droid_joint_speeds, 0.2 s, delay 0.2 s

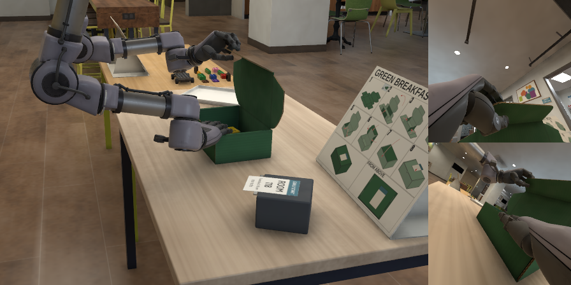R joints -26 -2 103 67 -50 -81, 305 -79 815, 26 41 -87, 62 63 48, 30, tips 56 104 75, 30 143 97, 5 154 102, -20 145 98, -44 122 85. L joints -7 10 101 125 -51 -79, 454 71 1065, 40 -89 -22, -44 3 -90, 17, tips 15 -31 124, 22 -63 125, 5 -62 125, -11 -40 65, -27 -38 59. Torso joints 591. Base. Camera -159 -1308 1345, 35 87 -35, 93 -37 1

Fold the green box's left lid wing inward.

[0.00, 0.01, 0.00, 0.00, 0.00, 0.01, 0.71, 0.000, 0.000, 0.000, 0.002, 0.002, -0.005, 0.000, 0.000, 0.000, 0.000, 0.000, 0.000, 0.000, 0.000, 0.000, -0.23, 0.64, 0.22, 0.66, 0.20, -0.08, 0.83, 0.000, 0.000, 0.000, 0.000, 0.000, 0.000, 0.000, 0.000, 0.000, 0.000, 0.000, 0.000, 0.000, 0.000, 0.000, 0.000, 0.000, 0.000, 0.00]
